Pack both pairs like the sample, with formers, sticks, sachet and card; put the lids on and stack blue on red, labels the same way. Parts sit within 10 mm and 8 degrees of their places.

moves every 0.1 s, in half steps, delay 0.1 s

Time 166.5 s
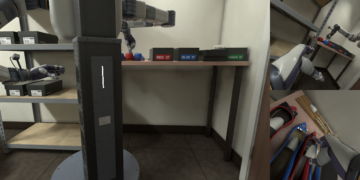C513 R490493567523596484516512598033t515514624i515578625m506545563r490543556l478542551e554440524 L393524463595523520511534407096t515512623i521394624m504394625r487393622l472396602e364497356

R500500500
Rt502512499
R502506501
R503524502
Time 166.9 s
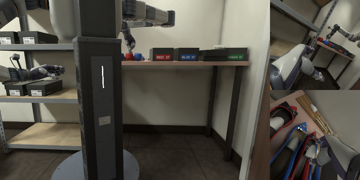C513 R489493567524596484516513598033t516514624i515578625m506545563r490543556l478542551e554440524 L393524463595523520511534407096t515512623i521394624m504394625r487393622l472396602e364497356

R504536505
R502540504
R502536501
R500528500
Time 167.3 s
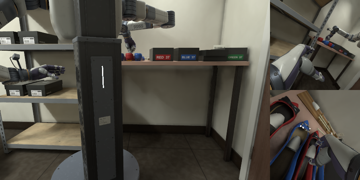C513 R490500568524596483516513598033t517514624i515578625m506545563r490543556l478542551e554441524 L393524463595523520511534407096t515512623i521394624m504394625r487393622l472396602e364497356

R500520500
hold
hold
hold
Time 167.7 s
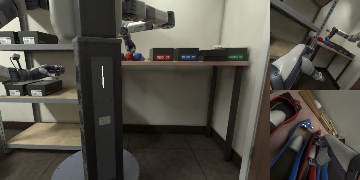C513 R490503568524596484516513598033t517514624i515578625m506545563r490543556l478542551e553442525 L393524463595523520511534407096t515512623i521394624m504394625r487393622l472396602e364497356

Rt500507499i500493499
Rt500501500i500499500
Rt500498500i500502500
Rt500496500i500504500
Rt500495500i500506500m500499502r500499501l500499501
Rt499496500m500499505r500499502l500500503
Rt499499500m500498507r500498506l500499503
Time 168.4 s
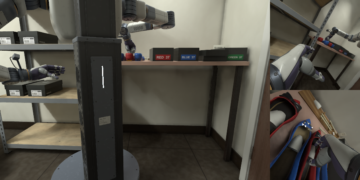C513 R490503568524596484516513598039t516510624i515582625m506545563r490543556l478541551e553442524 L393524463595523520511534407096t515512623i521394624m504394625r487393622l472396602e364497356

Rm500499507r500499504l501498506
R500488500m500500506r500499507
R500462500500498500500r500499505l500500503
R497436510500492500500r500499503l500500502
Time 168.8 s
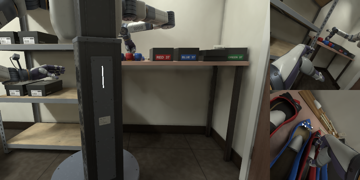C513 R490502568524596484516513598040t515509624i515585625m506543572r490541562l478539557e553442524 L393524463595523520511534407096t515512623i521394624m504394625r487393622l472396602e364497356

R489422536500476500500m500500501r500500502
R481434565502458501500r500500501l501500501
R473466586503444500500l501500501
R472496595503438500500
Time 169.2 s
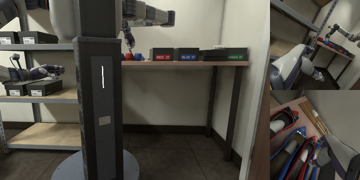C513 R488489575526596488501512599041t515509624i515585625m506543574r490540566l478539559e553440525 L393524462595523520511534407096t515512623i521394624m504394625r487393622l472396602e364497356

R472510598504436501500e486496517
R474512599503436502500e484498518
R473512601505434503500e478500524
R473514601505434503500e472506529
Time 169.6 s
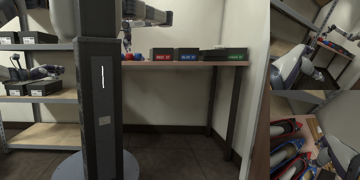C513 R483489595528596501459511590041t515509624i515585625m506543574r490540566l479539560e550440528 L393524463595523520511534407096t515512623i521394624m504394625r487393622l472396602e364496357

R473512601505434503500e462504537
R473512601503434502500e450504543
R474512599503434502500
R475512597502438504500
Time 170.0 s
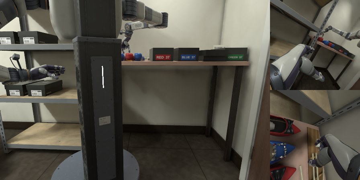C513 R477491615523596514423509563041t515509624i515585625m506543574r490540566l479539560e542441535 L393524463595523520511534407096t515512623i521394624m504394625r487393622l472396602e364497356

R478512590502442504500
R481510582503448502500
R484508567503456502500
R489506551502466501500
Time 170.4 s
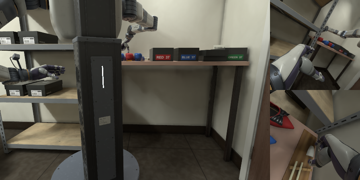C513 R472493634513597522404506528041t515509624i515585625m506543574r490540566l479539560e524444546 L393524463595523520511534407096t515512623i521394624m504394625r487393622l472396602e364497356

R495502528503480500500
R499500512
hold
hold
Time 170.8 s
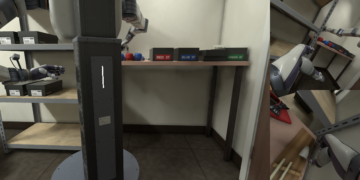C513 R470494641508596525401505511041t515509624i515585625m506543574r490540566l479539560e510445551 L393524463595523520511534407096t515512623i521394624m504394625r487393622l472396602e364497356

hold
R501518498500502500500
R502536494500504500500
R503546495500504500500
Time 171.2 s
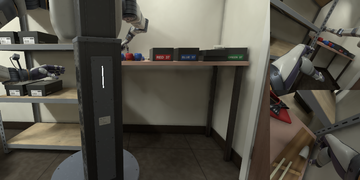C513 R470495641508596525401505512041t515509624i515585625m506543574r490540566l479539560e511446551 L393524463595523520511534407096t515512623i521394624m504394625r487393622l472396602e364497356

R501542498
R500534500
R498526499
R500514500
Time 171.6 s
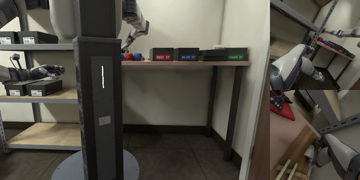C513 R470503640509596525401505514041t515509624i515585625m506543574r490540566l479539560e512450550 L393524463595523520511534407096t515512623i521394624m504394625r487393622l472396602e364497356

R500506500
hold
hold
Rt500505500i500495500
hold
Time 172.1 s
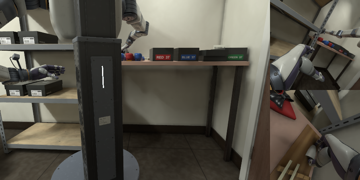C513 R470505640508596525401505514040t515509624i515585625m506543574r490540566l479539560e512450550 L393524463595523520511534407096t515512623i521394624m504394625r487393622l472396602e364497356

Ri500495500
Rt500504500i501495500
Ri501495500
Rt500503500
hold
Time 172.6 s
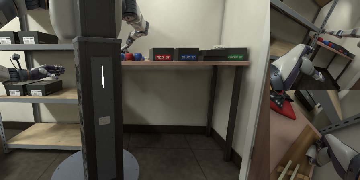C513 R470505640508596525401505514033t515514624i515581625m506543574r490540566l479539560e512450550 L393524463595523520511534407096t515512623i521394624m504394625r487393622l472396602e364497356

Rt500507500i501492500m500500498r500500498l500500498
Rt501511499i501488499m500500497r500500497
Rm500500497l501500497
R501490498498502499500t501511498i501487498m500500497r500500497
R505466493498506499500i501487498m500500497r500500497l501501498e522478496
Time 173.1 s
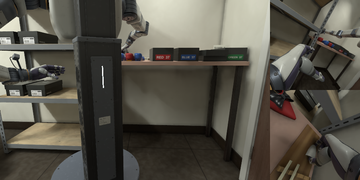C513 R470505640509596525401505514031t515516624i515580625m506543571r490540563l479539557e512450550 L393524463595523520511534407096t515512623i521394624m504394625r487393622l472396602e364497356

R511452481500514500500t500511499m500500497r500500497l500500498e556468486
R522458459500528500500t500512499i501488499m500500497r500500497l500500498e592470467
R530472440500538500500
R538474429500546500500m500500497r500501497l500501498
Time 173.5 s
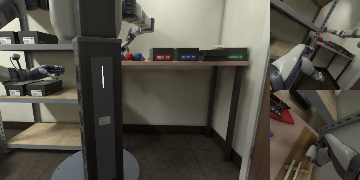C513 R473497634513596523404506527031t515515624i515579625m506544567r490540560l479540554e522446547 L393524463595523520511534407096t515512623i521394624m504394625r487393622l472396602e364497356

R542474417499556502500
R543472408500562503500
R543474405500562503500m500501498r500501498l500501498
R547480406500562500500
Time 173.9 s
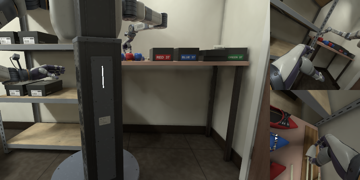C513 R482492618520596518421505562031t515515624i515579625m506544565r490541558l479541553e543441535 L393524463595523520511534407096t515512623i521394624m504394625r487393622l472396602e364497356

R548486409497562500500
R548494409497564500500m500501499r499501499
R548500409497564500500
R548504409498562499500
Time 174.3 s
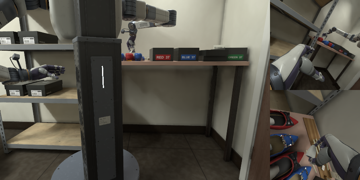C513 R492489599525597508454505589032t515515624i515579625m506545563r490542556l478541551e555440522 L393524463595523520511534407096t515512623i521394624m504394625r487393622l472396602e364497356

R549506407498562499500
R546512410498562499500
R546518415498560499500
R539520427497550500500
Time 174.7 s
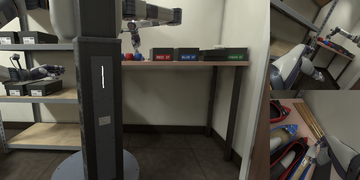C513 R502491580526597497496504600032t515515624i515579625m506545563r490542556l478541551e562440513 L393524463595523520511534407096t515512623i521394624m504394625r487393622l472396602e364497356

R528516446497536500500
R518512468497522498500
hold
hold
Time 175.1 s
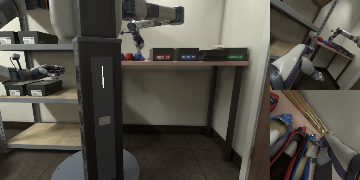C513 R508494570525597491518505598032t515515624i515579625m506545563r490542556l478541551e564440509 L393524463595523520511534407096t515512623i521394624m504394625r487393622l472396602e364497356

hold
hold
R503516502
R504534505
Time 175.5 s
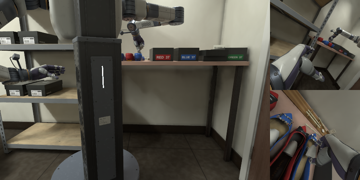C513 R507494570525596490518505598032t515515624i515579625m506545563r490542556l478541551e564440509 L393524463595523520511534407096t515512623i521394624m504394625r487393622l472396602e364497356

R504544505
R502538501
R500530500
R500522500
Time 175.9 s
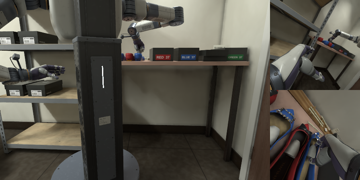C513 R508502571525596490518505598032t515515624i515579625m506545563r490542556l478541551e564440510 L393524463595523520511534407096t515512623i521394624m504394625r487393622l472396602e364497356

R500514500
hold
hold
hold
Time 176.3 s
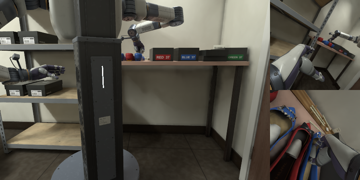C513 R508504571525596490518505598032t515515624i515579625m506545563r490542556l478541551e563440510 L393524463595523520511534407096t515512623i521394624m504394625r487393622l472396602e364497356

Rt501506499i501494499
Rt501500500i500499500
Rt500498500i500502500
Rt500496500i500504500
Rt500494500i500506500m500499503r500499502l500499501
Rm500499506r500498506l501497503
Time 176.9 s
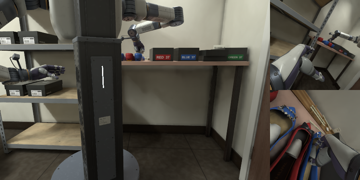C513 R508504571525596490518505598037t515512624i515582625m506545563r490542556l478541551e563440510 L393524463595523520511534407096t515512623i521394624m504394625r487393622l472396602e364497356

Ri500502500r500500505l501498505
Rt500499500m500500506r500500503
R500488500m500500505r500500502l500500502
R500466500i500499500m500499505r500500502l500500504
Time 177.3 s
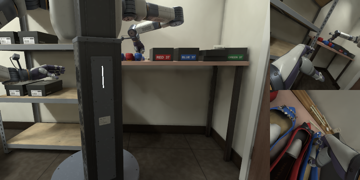C513 R508504571525596490518505598042t515508624i515586625m506544570r490541561l479539556e563440510 L393524463595523520511534407096t515512623i521394624m504394625r487393622l472396602e364497356

R500452500r500500502l500501503
R500452500r500500502l500500503
R500464500r500500502
R500482500r500500502l501500501
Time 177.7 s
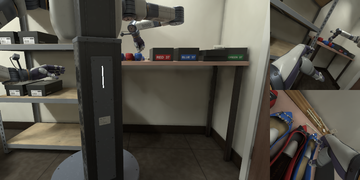C513 R508495571525596490518505598041t515508624i515585625m506543574r490541564l478539559e564440509 L393524463595523520511534407096t515512623i521394624m504394625r487393622l472396602e364497356

hold
R500500500r500499501
hold
R501498506t500506500i500494500
R504492525497500500500t500512500i500488500
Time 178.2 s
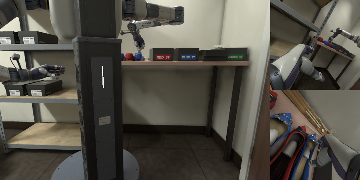C513 R508494571525596490518505598041t515508624i515585625m506543574r490540566l479539560e564439509 L393524463595523520511534407096t515512623i521394624m504394625r487393622l472396602e364497356

R509484553493500500500i500488500
R513478582488498499500t500510500i500488500
R516480602487498498500t501509500i501487500
R518486613487496498500t501509500i501489500e458500563
